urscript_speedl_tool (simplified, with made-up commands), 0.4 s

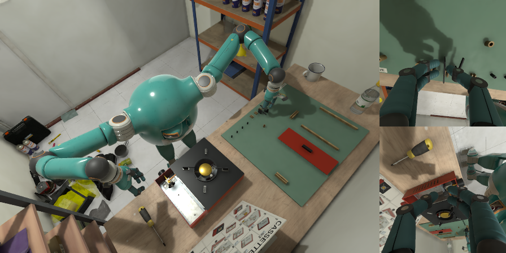R -304 771 241, 25 96 7, -33 2 95, 17, tips 0 -18 145, 12 17 147, -12 16 146. L 321 919 698, 1 100 1, -69 1 -72, 12, tips 0 15 145, 12 -14 147, -12 -14 146. Base. Camera 972, -11 83 54, 99 13 0

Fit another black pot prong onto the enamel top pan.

right: speedl(in_tool([0.000, 0.000, 0.000, 0.00, 0.00, 0.00]), a=5)
right: rq_move(219)
right: set_thumb([0.000, 0.000, 0.000])
right: set_index([0.000, 0.000, 0.000])
right: set_middle([0.000, 0.000, 0.000])
left: speedl(in_tool([0.000, 0.000, 0.010, 0.00, 0.00, 0.00]), a=5)
left: rq_move(234)
left: set_thumb([0.000, -0.006, 0.000])
left: set_index([0.000, 0.004, 0.000])
left: set_middle([0.000, 0.004, 0.000])
set_base([0.000, 0.000, 0.000])
